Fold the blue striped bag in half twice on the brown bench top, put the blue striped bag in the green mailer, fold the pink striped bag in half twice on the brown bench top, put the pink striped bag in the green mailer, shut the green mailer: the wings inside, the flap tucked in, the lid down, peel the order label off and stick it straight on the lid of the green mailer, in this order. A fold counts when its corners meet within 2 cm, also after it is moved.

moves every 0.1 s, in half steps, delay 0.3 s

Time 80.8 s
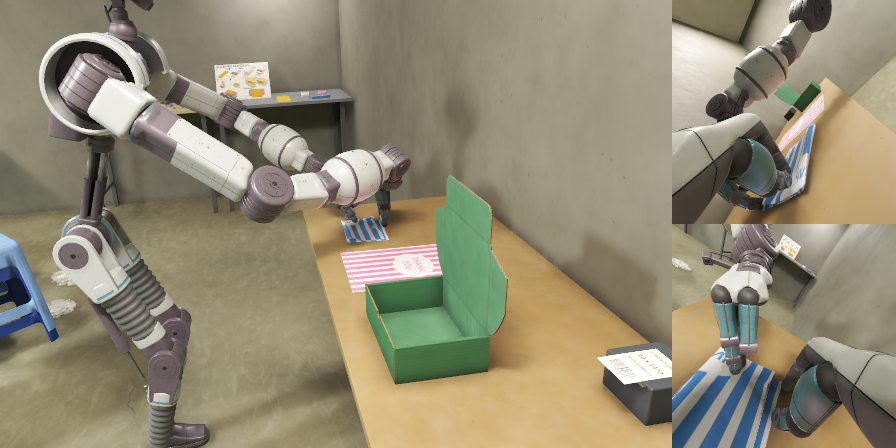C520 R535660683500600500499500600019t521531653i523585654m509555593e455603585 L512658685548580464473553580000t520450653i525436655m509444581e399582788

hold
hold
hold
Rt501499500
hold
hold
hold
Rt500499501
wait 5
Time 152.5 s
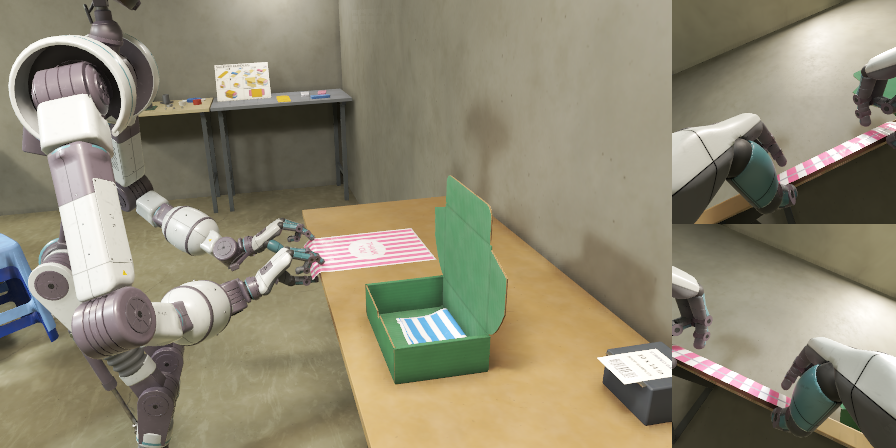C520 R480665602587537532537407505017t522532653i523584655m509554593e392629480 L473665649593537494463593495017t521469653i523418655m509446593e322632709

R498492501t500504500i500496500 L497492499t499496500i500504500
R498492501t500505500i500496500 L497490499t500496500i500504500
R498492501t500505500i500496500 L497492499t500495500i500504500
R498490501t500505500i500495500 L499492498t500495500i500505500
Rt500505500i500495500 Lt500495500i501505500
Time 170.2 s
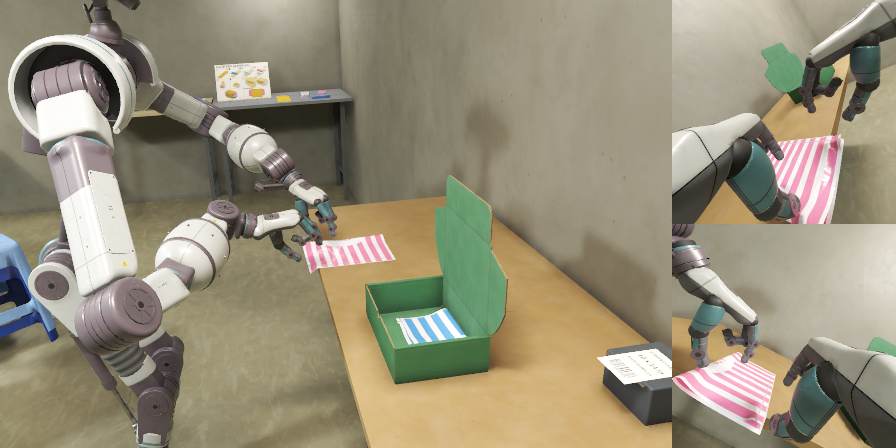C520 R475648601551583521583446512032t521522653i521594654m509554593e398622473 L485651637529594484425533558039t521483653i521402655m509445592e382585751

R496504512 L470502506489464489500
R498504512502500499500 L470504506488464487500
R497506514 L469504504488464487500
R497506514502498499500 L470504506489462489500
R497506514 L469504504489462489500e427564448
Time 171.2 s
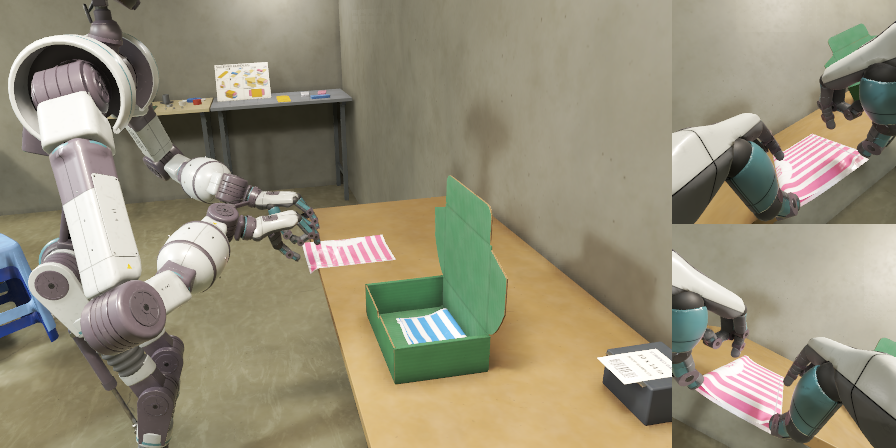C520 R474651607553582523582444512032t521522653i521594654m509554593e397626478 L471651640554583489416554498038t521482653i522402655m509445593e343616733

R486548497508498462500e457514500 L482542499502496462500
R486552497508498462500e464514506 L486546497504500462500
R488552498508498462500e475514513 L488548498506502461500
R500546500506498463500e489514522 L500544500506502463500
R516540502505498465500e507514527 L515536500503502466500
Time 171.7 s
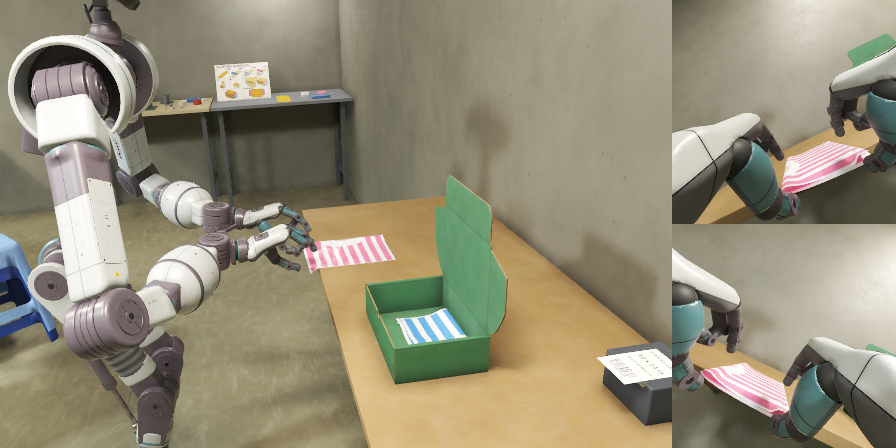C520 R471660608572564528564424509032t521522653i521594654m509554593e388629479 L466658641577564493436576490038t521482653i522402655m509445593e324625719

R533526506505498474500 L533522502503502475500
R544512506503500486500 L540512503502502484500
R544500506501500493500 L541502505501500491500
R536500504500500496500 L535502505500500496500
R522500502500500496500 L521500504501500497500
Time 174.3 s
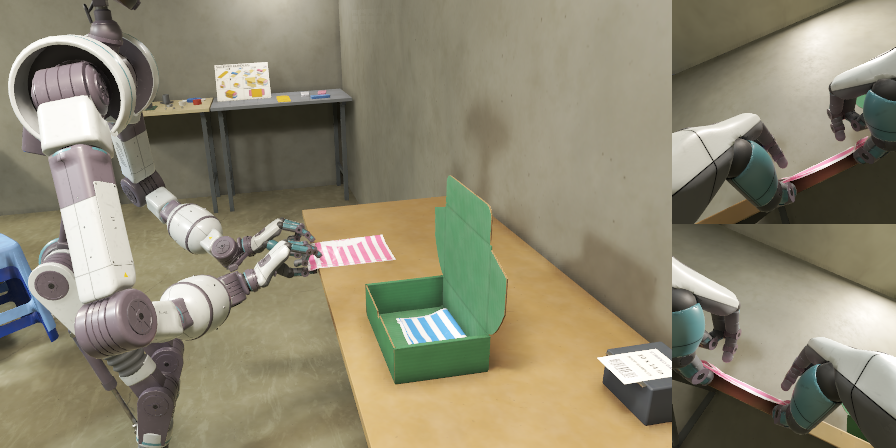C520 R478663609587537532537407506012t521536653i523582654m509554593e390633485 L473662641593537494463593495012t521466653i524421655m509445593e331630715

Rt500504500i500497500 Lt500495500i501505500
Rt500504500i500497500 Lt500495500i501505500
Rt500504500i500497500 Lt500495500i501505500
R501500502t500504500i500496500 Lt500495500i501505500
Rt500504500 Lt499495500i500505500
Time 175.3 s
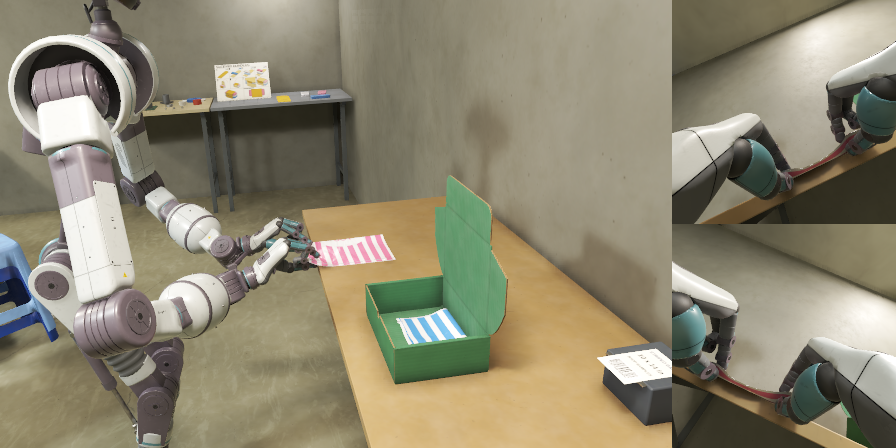C520 R478661610587537532537407505000t522548653i524573655m509554593e390632485 L473661641593537494463593495000t521453654i525434655m509445593e331630715

Rt500505500 Lt501489497i501509497m500501496
Ri500495500
Ri501494499 Lm500501496
Ri501496499 Lm500500496
Rt500509497i501493497m500500498 Lm500500496
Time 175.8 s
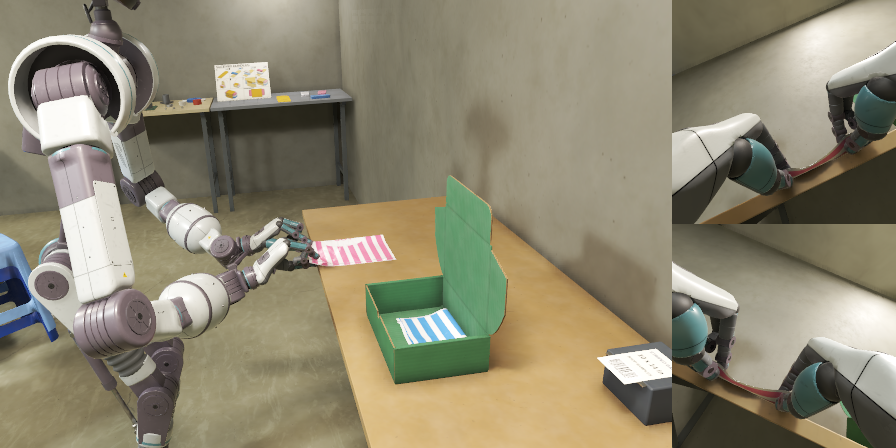C520 R478661610587537532537407505000t521551654i524570656m509554593e390632485 L473661641593537494463593495000t521451654i525433656m509446591e331630715

Ri501493498m500499496 Lm500500496
Lm500500496
Rm500500496 Lm500500496
Rm500500497
Rm500500497 Lm500499498
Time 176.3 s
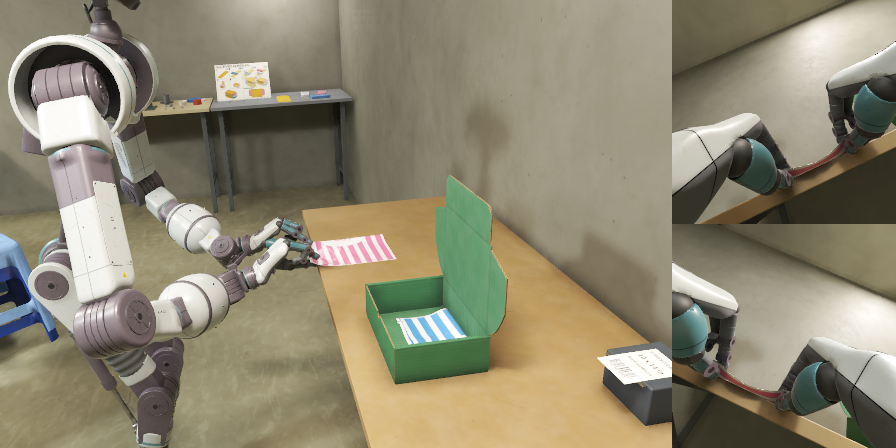C520 R478661609587537532537407505000t521551654i524570656m509554591e390632485 L473661641593537494463593495000t521451654i525433656m509446585e331630715

Rm500500498
Rm500501498 Lm500499499
hold
hold
hold
R506488500499500507500m500500499 L504486500499498507500
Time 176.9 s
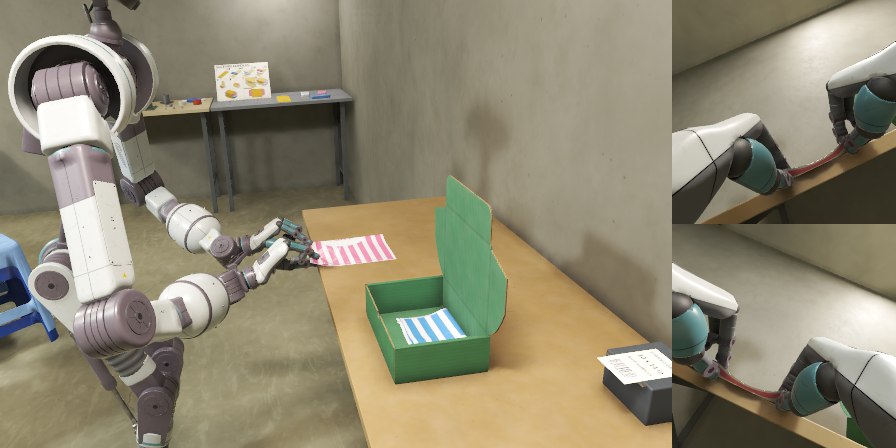C520 R478661610587537532537407505000t521551654i524570656m509555585e390632485 L473661641593537494463593495000t521451654i525433656m509445581e331630715

R513472499498500516500e507490484 L510472502498498516500
R520454501497500525500i501493498e511484478 L516454502495498526500
R526446505496498532500t501510497i501492497m500500499 L519448503496498532500
R526444505496498536500t501511497m500500498 L523442503495498535500
R528446504496498536500 L526446505495500535500
R530450505495498535500m500500498 L532448504493500535500
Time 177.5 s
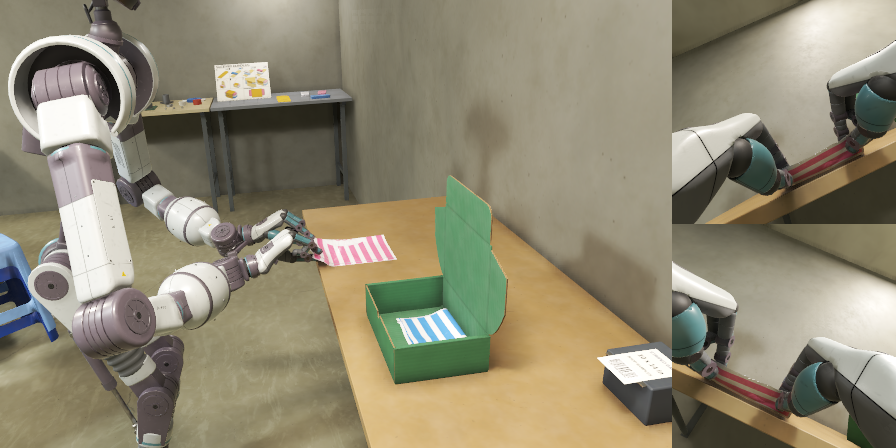C520 R481654610580551531551414507000t521551654i524569656m509555584e392630482 L476654642586551495449585492000t521451654i525432656m509445581e327630714

R535454507493498535500m500500498 L535454505493500535500
R537458506494500537500e571478505 L536458504494502537500
R537460506494500537500e579474508 L539462506494502539500
R540464507494500537500e581472512 L542466507494500539500
R542470508494498539500e579472519 L544472506494500539500
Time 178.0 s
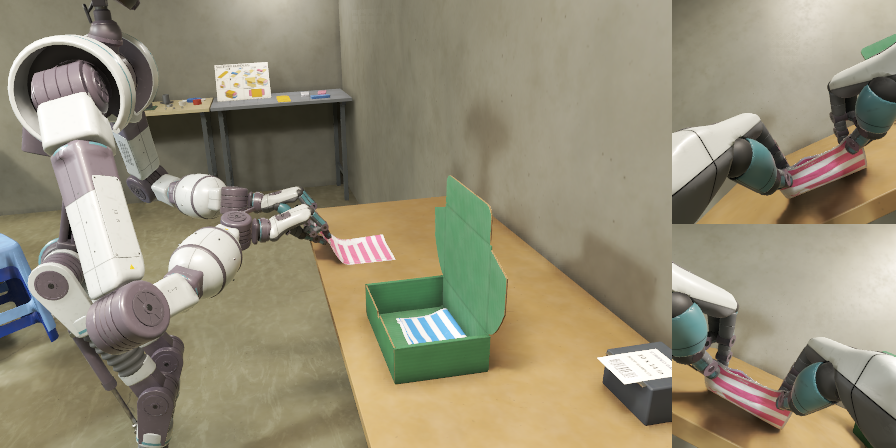C520 R488643611560574529575435512000t521553654i524571656m509555581e403626481 L483643643567574491426566488000t521450654i525432656m509445581e341626722

R544476508494500539500e580470521 L546476507494500537500
R546478507494500537500 L548478506494502537500
R547480509496500536500 L548482506494502537500
R547484509496500538500 L547484509494500539500
R546492507494500539500 L546490507494500537500
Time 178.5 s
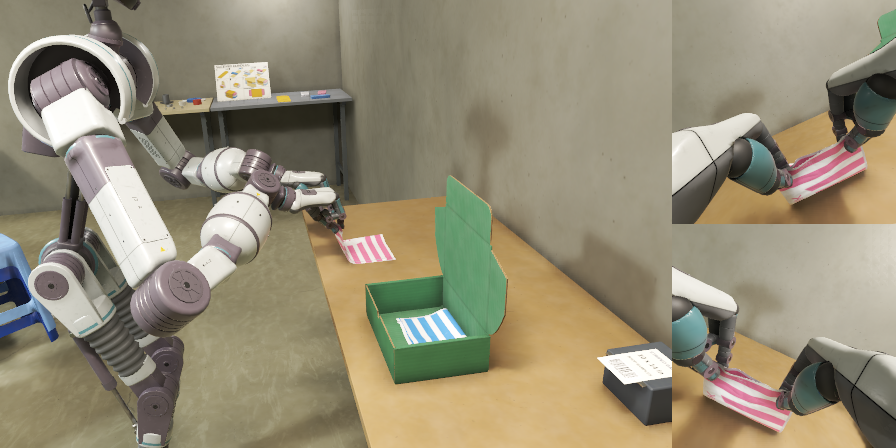C520 R498637612534591524592462514000t521553654i524571656m509555581e423619486 L493637644540591487409538485000t521450654i525432656m509445581e367619729

R546496507494498537500e566468535 L548496506494500537500
R546504507494498537500e562470535 L548506506494500537500
R546506507496500536500e555474540 L549508508496500536500
R547514509496500536500e551478544 L549514508496500536500
R549520508496500536500 L549520508496500536500
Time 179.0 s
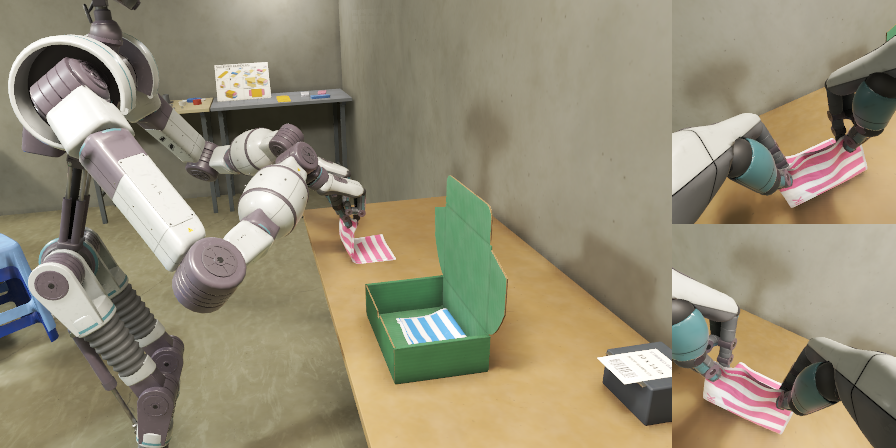C520 R509636614503598520599494516000t521553654i524571656m509555581e439611495 L503636646509598482401506484000t521450654i525432656m509445581e389614727

R549528508494500537500 L549530508494500537500
R551534507493500535500 L551536507494500537500
R551538509495500535500 L553540508495500535500
R551544509495500535500 L553544508495500535500
R544538506495500530500 L544540508496500528500
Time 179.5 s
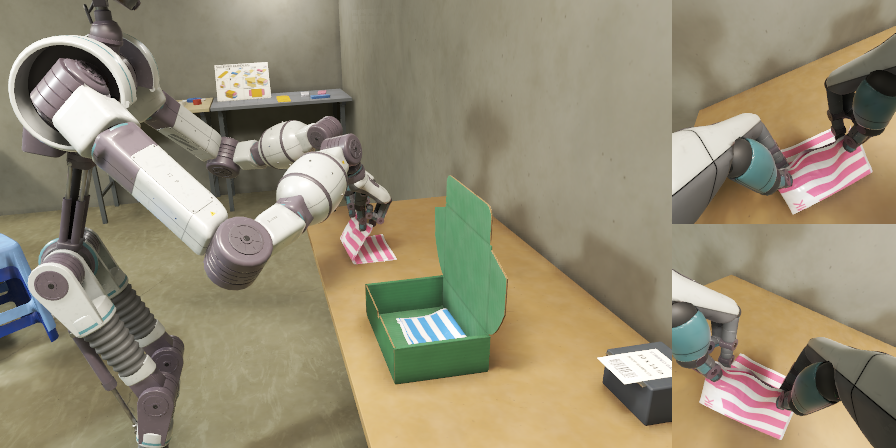C520 R519642616471595515595527515000t521553654i524571656m509555581e451607507 L514642648477594477405473485000t521450654i525432656m509445581e408610719

R535530505496500521500 L535530505498500520500
R519518503498500510500 L518516501498500512500
hold
Rt501507498i501491498 L497500499
Rt501506498i501492498m500500502
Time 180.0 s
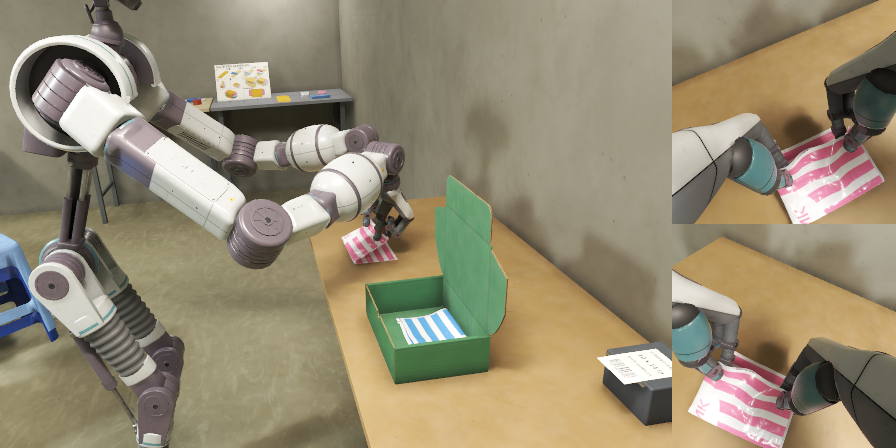C520 R528650617450586511586549514000t521553654i524571656m509555581e457604519 L523650649456586474413452487000t521450654i525432656m509445581e420607710

Rm500500503
hold
Rm500500502
R502500499 L501502502
hold
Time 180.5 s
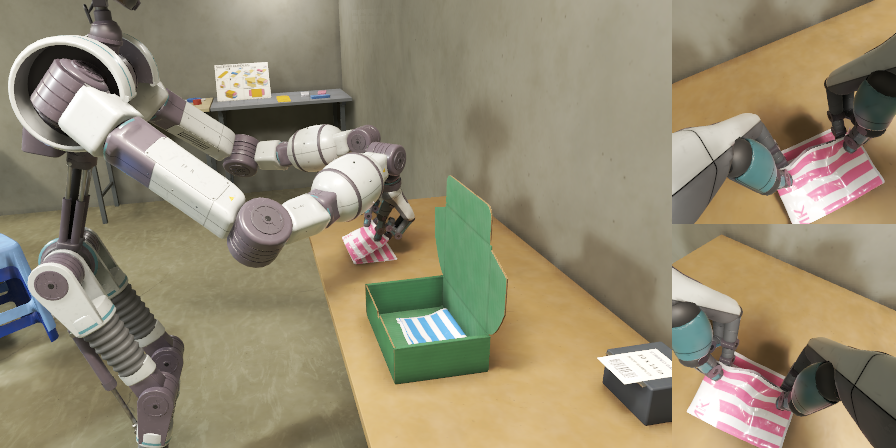C520 R528650617450586511586548514000t521552654i524570656m509555584e458603521 L523650649456586473414451487000t521450654i525432656m509445581e421607709

Rm500500501
hold
R500502500
hold
hold
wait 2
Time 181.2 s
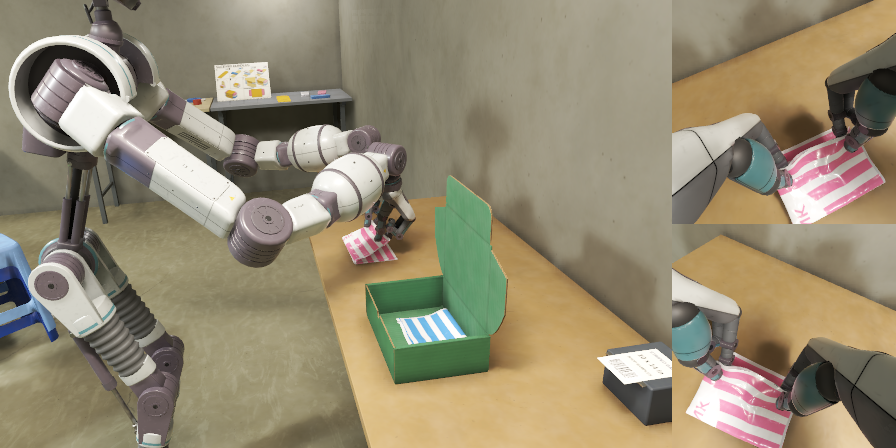C520 R529650617450586511587548514000t521552654i524570656m509555585e458603521 L523650649456586473414452487000t521450654i525432656m509445581e421607709

R508512499500500506500 L512514497500500506500
R516524498498500512500 L523526497498500512500
R527530497497500514500 L533530497499500513500
R530524500498500512500 L536524503500500511500
R522510502 L522512502
hold
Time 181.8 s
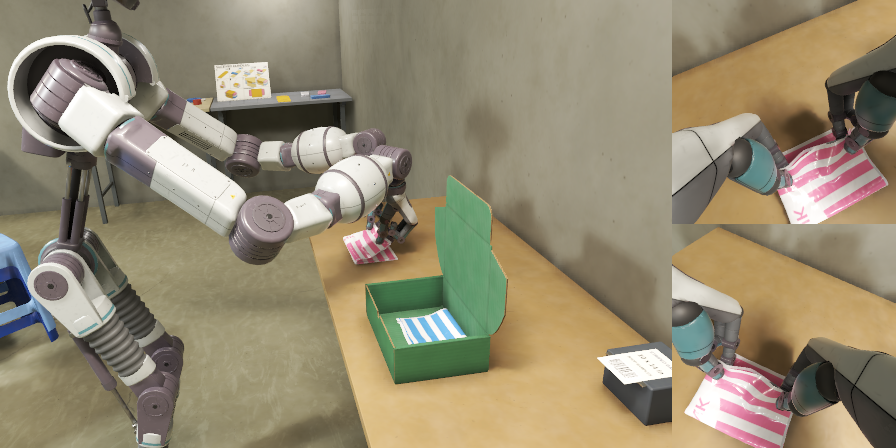C520 R530653617446583511584553514000t521552654i524570656m509555585e459603523 L525653649452583473416447487000t521450654i525432656m509445581e424607706

hold
hold
hold
hold
R504502498 L506502500
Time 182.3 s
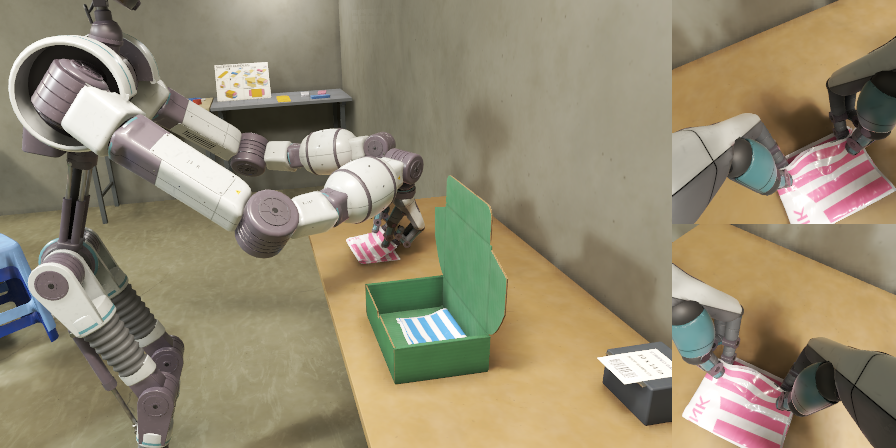C520 R533655617443581510582556513000t521552654i524570656m509555585e461601527 L529655649449581473418444487000t521450654i525432656m509445581e429605702

R506502498 L512500497
R507500497 L514500497
R507500497 L512502497
L508502499
R502502499
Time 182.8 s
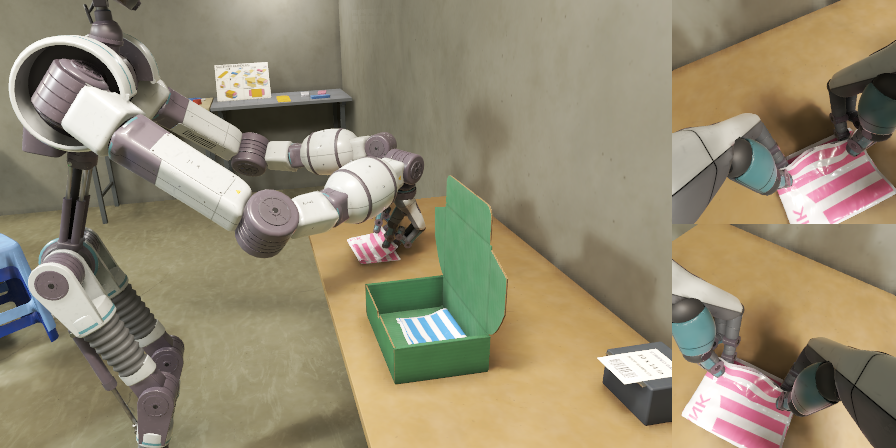C520 R534656617443581510582556513000t521552654i524570656m509555585e461601527 L531656649449582473418444487000t521450654i525432656m509445581e429605701

R500500500
hold
hold
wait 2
R499500498 L499500498
hold
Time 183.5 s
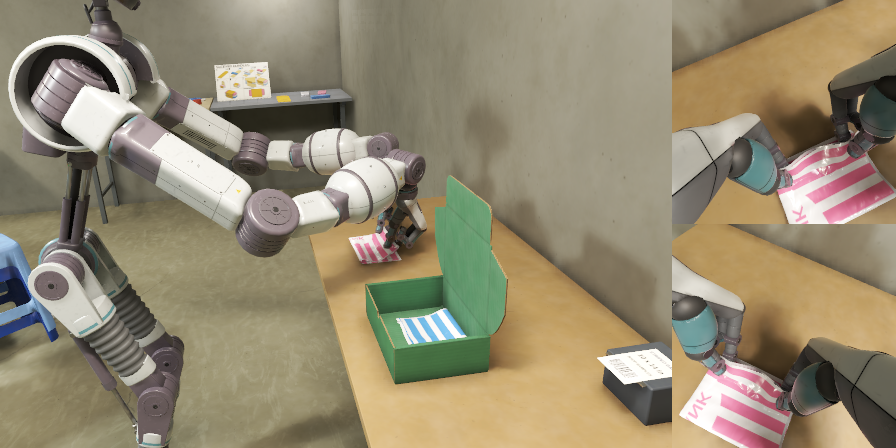C520 R535656616443581510582556513000t521552654i524570656m509555585e461601528 L532656648449582473418444487000t521450654i525432656m509445581e431604700

hold
L500498500
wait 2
R500498500
R501496502t501502499i501497499m500500501 L502498499t501496498i501506498m500500501
R503494501t500486501i499511500m500499504 L504494500t500513500i498489501m500501506
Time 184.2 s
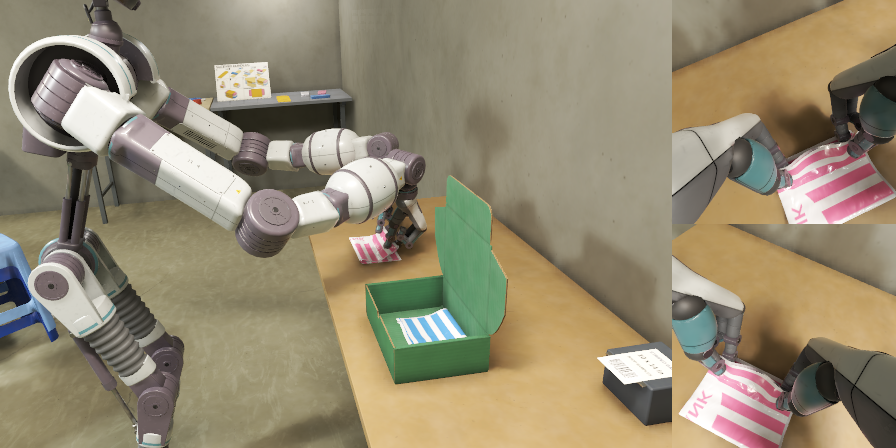C520 R535656616443581510582556513000t521552654i524570656m509555585e461601527 L532656648449582473418444487000t521450654i525432656m509445581e431604700

R505492502t501472500i498525499m500500507 L504492500t500529500i497477500m500502509
R507490501t500468500i497526499 L505490502t501532500i497473500m500501510
R509484501501500497500t500474499i498521499m500500503 L507486501499500498500t500524499i498479498m500500503
R511476500501500493500t500487499m500500502 L512476502500500494500t500511499i499487498m500500503e502488510
R514460503503500481500m500500501 L514460503501500482500m500499502
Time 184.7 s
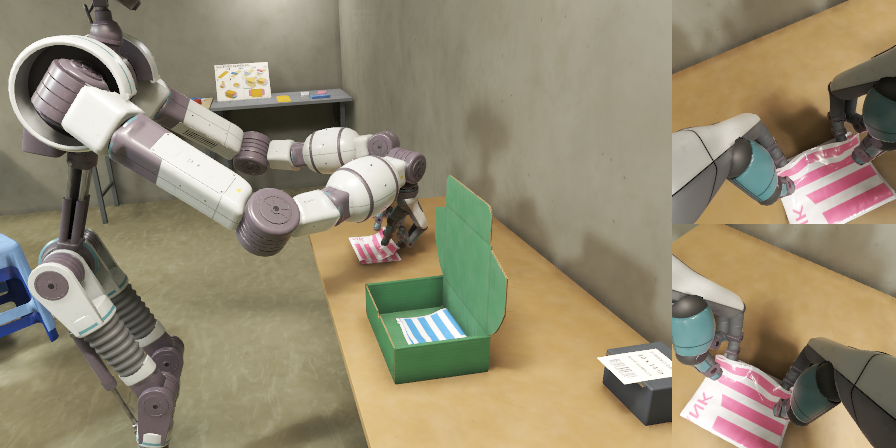C520 R536654616443581510582556513022t522530655i522590655m509554591e462600528 L533654648449582473418444487022t521473654i523413656m509447589e432603700

R515446505504496472500 L510444504505500470500
R501452508506478467500e494496455 L482450509506500463500
R484466513508460466500e489500453 L451464512506500461500
R471484519509446468500e484506457 L424482516504500464500
R465492521510438472500e483508464 L412488517503500466500
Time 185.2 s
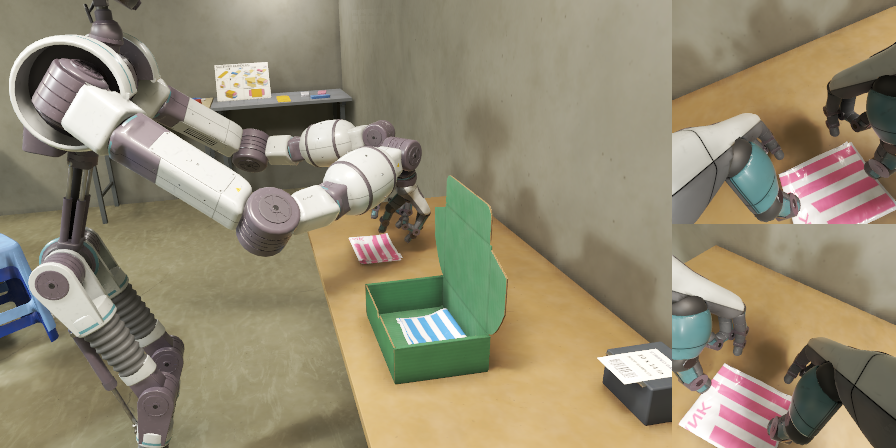C520 R540646617455588511589543516040t521517654i521600655m509554593e462599525 L536646649461589475411457486040t521484653i522401654m509446593e430602704

R463500520508436473500e484506466 L407496517504500468500
R462504518506436474500 L407500517504502468500
R464502517506436474500 L409498516504502468500
R462502518507434475500 L407500517504502468500
R464504517509434479500 L408504514504500468500
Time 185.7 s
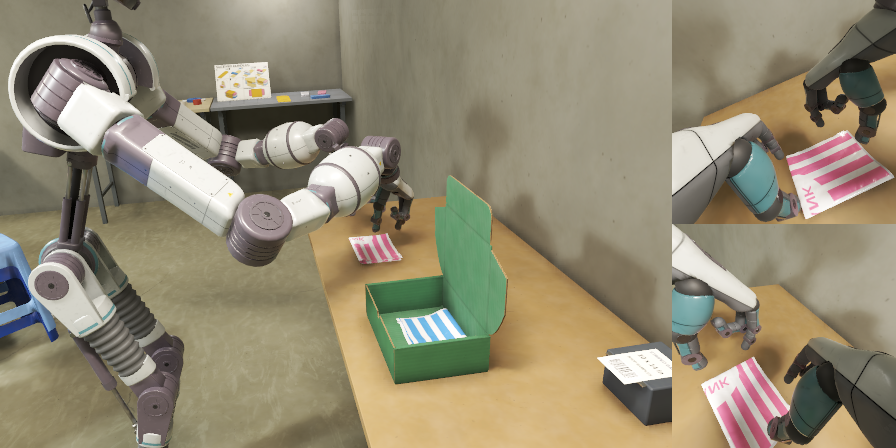C520 R532643622479598499574516566040t521517654i521600655m509554593e458600513 L516641653494598480402491485040t521484653i522401654m509446593e400610725

R468504517508432482500 L411506515504500468500e380500545
R473510518505432487500 L418514510505500470500e385498536
R479514517506430493500 L425522507505500470500e391502523
R486512519504430498500 L431526505506500472500
R488514518503430501500 L434530503505500474500
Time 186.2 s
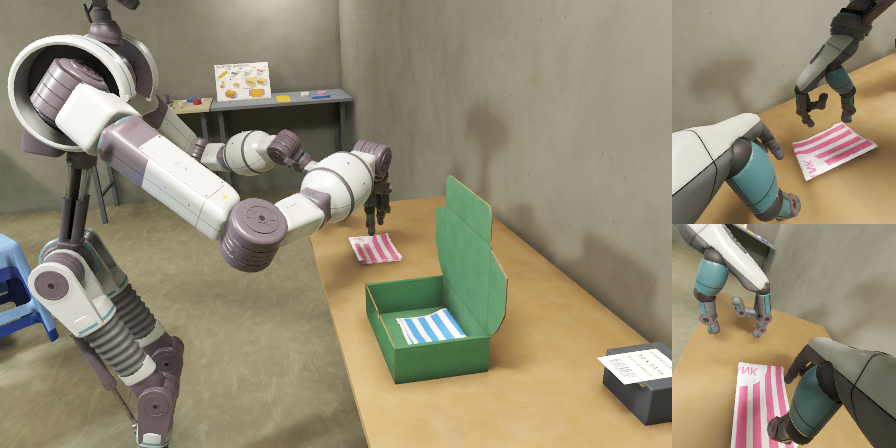C520 R524644626499600499526501597040t521517654i521600655m509554593e457600509 L495642657522596485403520486040t521484653i522400654m509446593e370611737

R488514518501430502500 L438530502505498474500
R488514518499428503500 L438532502505498474500
R488514518498428501500 L438532502506498474500e396514478
R489512520500430500500 L441530503506500474500
R490514517499438503500 L444528501505500476500
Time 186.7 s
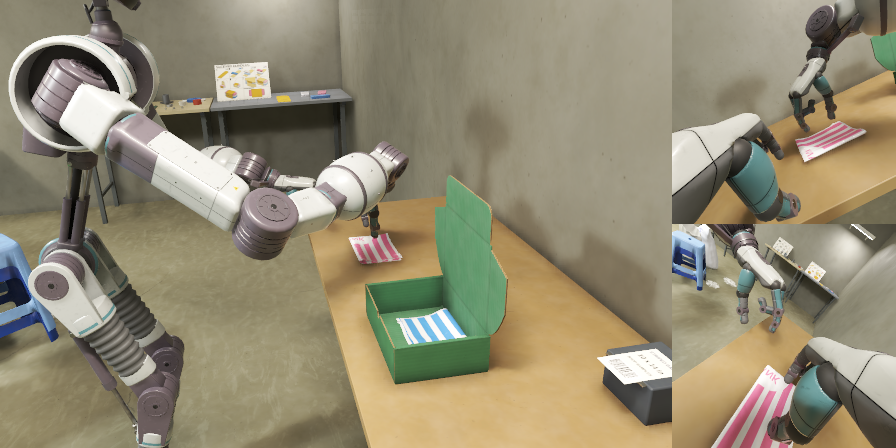C520 R520648630500600501465499594040t521517654i522600655m509554593e463597521 L480648658544589489411543487040t521484653i522400654m509446593e344614736

R491512515499446503500 L449528502504498479500
R493508509498460501500 L462520503504498483500
R494504507498472501500 L475516502502500490500
R497504503498486501500 L489508500502500495500
hold
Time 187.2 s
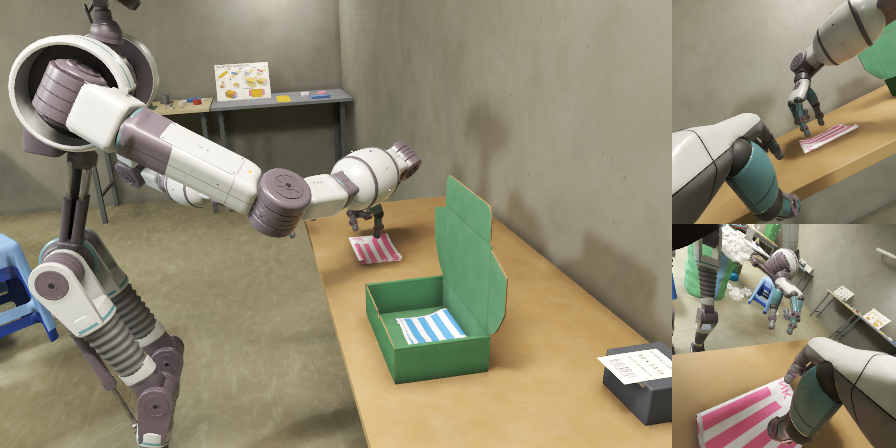C520 R518650634499600502424498565040t521517654i521600655m509554593e468592538 L467653658561579493421560488040t521484653i522400654m509446593e320617728

hold
hold
hold
R505512496
R511524491500502500500e501498497
R513536488500504500500
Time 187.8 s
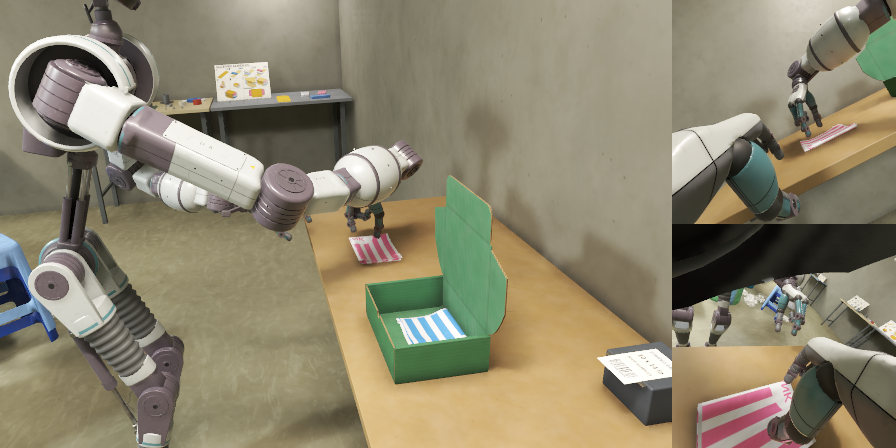C520 R518651635499600501420498560040t521517654i521600655m509554593e469591541 L466654658562578493422562489040t521484653i522400654m509446593e317618726

R511538491500504500500 L500500500
R507538495
R502532499
R498518501
hold
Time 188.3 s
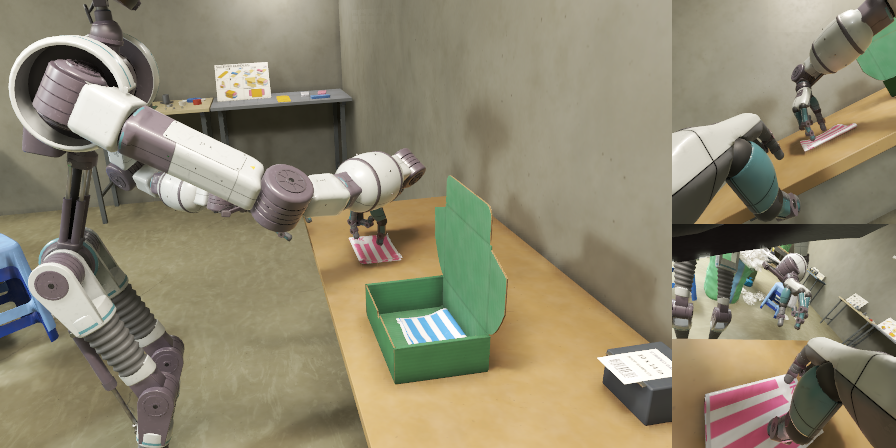C520 R520657633499600501421498562040t521517654i521600655m509554593e469592541 L466654658562578493422562489040t521484653i522400654m509446593e317618726

hold
hold
R500508500500500500500
hold
R499508498498500501500
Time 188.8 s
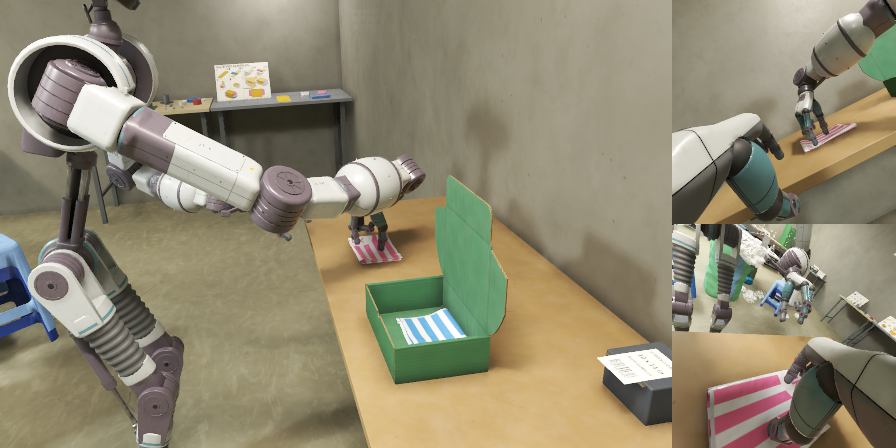C520 R520660633500600501422499562041t521516654i521600655m509554593e468593542 L466654658562578493422562489040t521484653i522400654m509446593e317618726

hold
Rt500501499
hold
Ri500499499
R500506500500500500500
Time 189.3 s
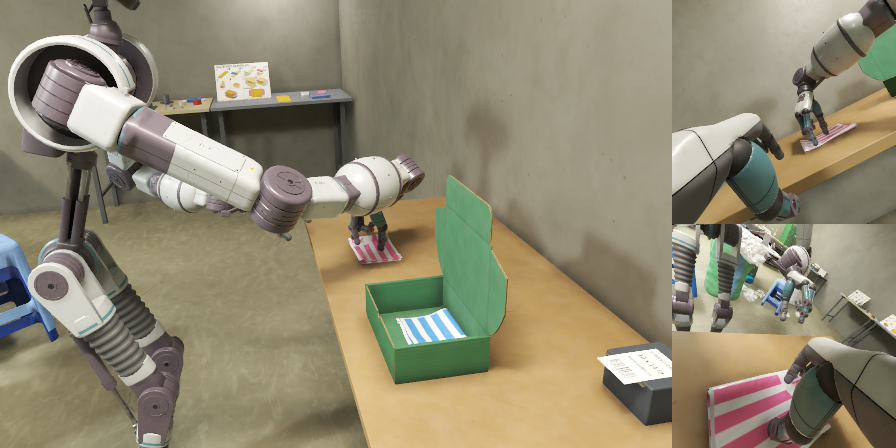C520 R520660633500600500422500562041t521516653i521600655m509554593e468593542 L466654658562578493422562489040t521484653i522400654m509446593e317618726

hold
R500506500500504500500i500499500
R499506498500510500500t500501501
R499506498500522500500i500500501
R498506501501536502500i500500501
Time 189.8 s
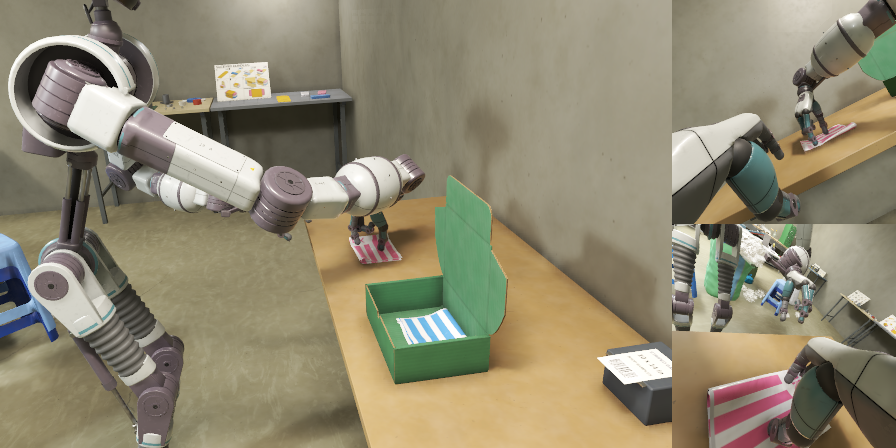C520 R520661633500600500422500562041t521516653i521600654m509554593e468593542 L466654658562578493422562489040t521484653i522400654m509446593e317618726

R498506501501550502500
R497506499501562502500
R497506499500568500500t502501500e468530427
R497506497502568499500
R498506496502564499500
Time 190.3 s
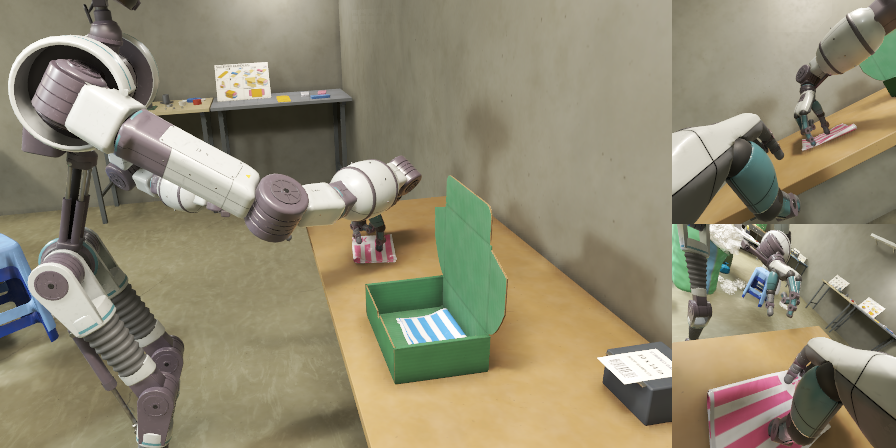C520 R520660633500600500438500578040t520516653i521599655m509554593e465597535 L466654658562578493422562489040t521484653i522400654m509446593e317618726

R498506496503556501500t501500500
R498506496500554500500
R498506494500560500500t501499500
R496508491502564499500
R495508489502560499500t500499500
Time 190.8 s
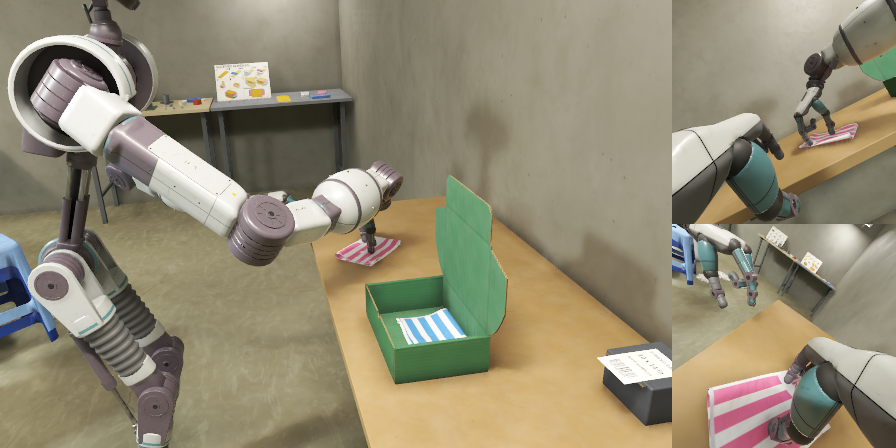C520 R519660633500600500492500600040t521517653i521600655m509554593e457604518 L466654658562578493422562489040t521484653i522400654m509446593e317618726

R495508489500556500500
R496508491500556500500
R494508490500558500500
R493508488500562500500i500500499
R492508486499562498500
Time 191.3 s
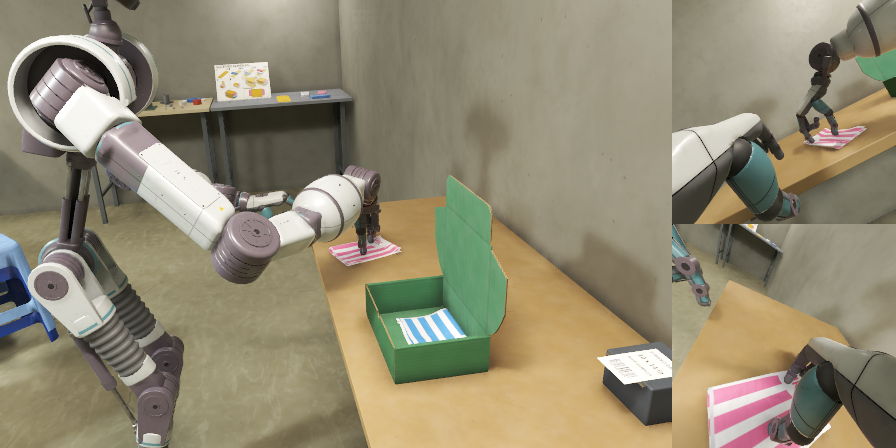C520 R518660631499600500542500591040t521517653i521600655m509554593e449610511 L466654658562578493422562489040t521484653i522400654m509446593e317618726

R492508486499558498500
R491508489499554498500
R488508487498558501500e466538527
R486508486498564501500e464540534
R483508485499570498500t501499500i500500501e462542544
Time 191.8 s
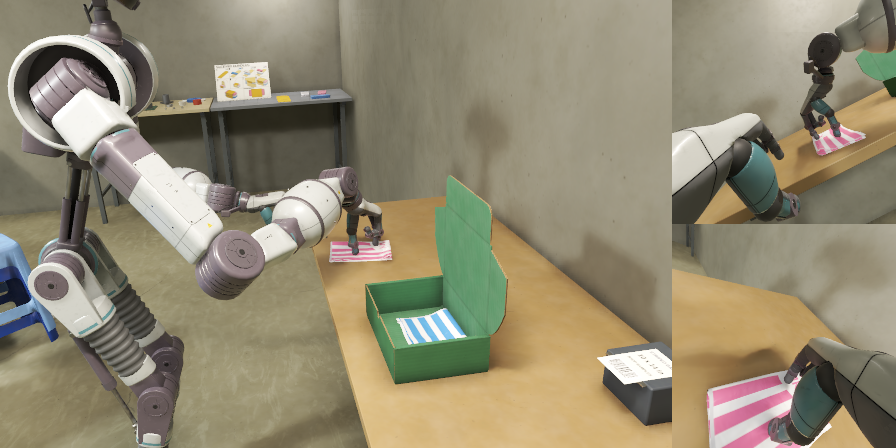C520 R517660629499600500578500563040t521517653i521600654m509554593e442618512 L466654658562578493422562489040t521484653i522400654m509446593e317618726

R482508482497572499500t501499500e461542553
R480510482497572499500e464538560
R478510483496572502500e469534567
R478510483496574502500t500499500e473530572
R479510485496572502500i500498500e476524573
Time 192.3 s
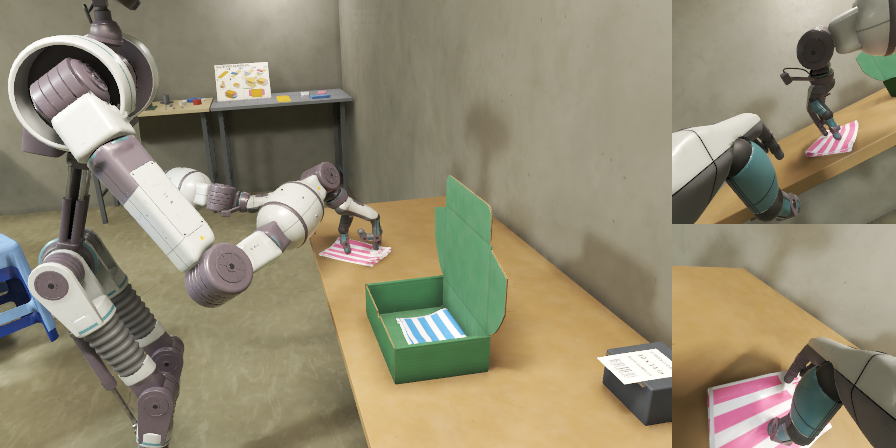C520 R513660625500600502600500507041t522516653i522601655m509554593e431629524 L466654658562578493422562489040t521484653i522400654m509446593e317618726

R478512488497564503500t499500500i499498500
R480510489497552503500
R485512491497538503500i499498500
R490512491497524503500
R494510496497512503500
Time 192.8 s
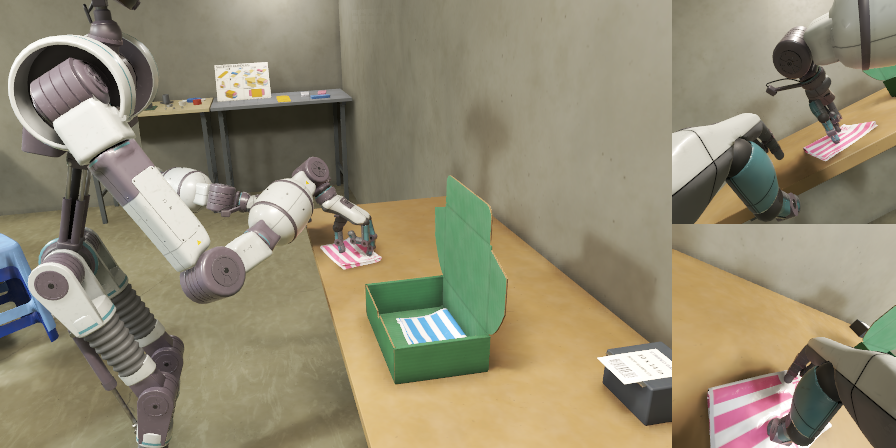C520 R509660622501600502589500455041t522516653i522600655m509554593e426634538 L466654658562578494422562489040t521484653i522400654m509446593e317618726

hold
Ri500498500
hold
R497512497
R484512498
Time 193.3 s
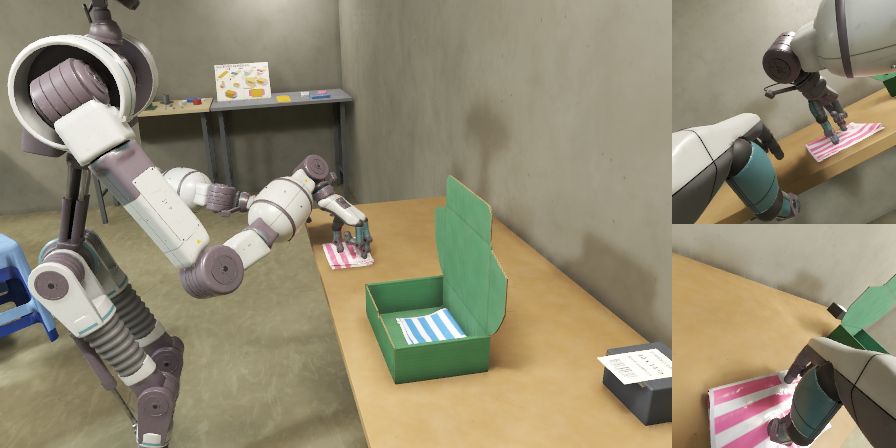C520 R507660621501600500579499439041t521516653i521600655m509554593e424636544 L466654658562578493422562489040t521484653i522400654m509446593e317618726

R469512498501502502500
R447512498e474516489
R432512498499502503500e466518486
R432512498499502503500e465518488
R445510497i501498500e465516495
